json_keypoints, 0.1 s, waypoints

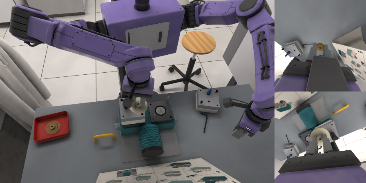R 425 -136 232, 0 -1 -100, -44 -90 1, 21. L 613 177 180, -1 0 -100, 59 -80 0, 25. Base. Camera 770 -243 807, -56 17 -81, 30 95 -1
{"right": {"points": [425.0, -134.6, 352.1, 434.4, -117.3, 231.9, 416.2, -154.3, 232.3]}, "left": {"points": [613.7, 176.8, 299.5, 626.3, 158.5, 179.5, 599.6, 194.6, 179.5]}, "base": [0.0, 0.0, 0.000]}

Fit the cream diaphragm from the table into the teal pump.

{"right": {"points": [415.0, -74.1, 318.2, 420.1, -65.1, 198.3, 411.4, -83.1, 198.2]}, "left": {"points": [613.7, 176.3, 299.5, 619.0, 167.7, 179.5, 607.2, 183.8, 179.5]}, "base": [0.0, -0.1, 0.000]}
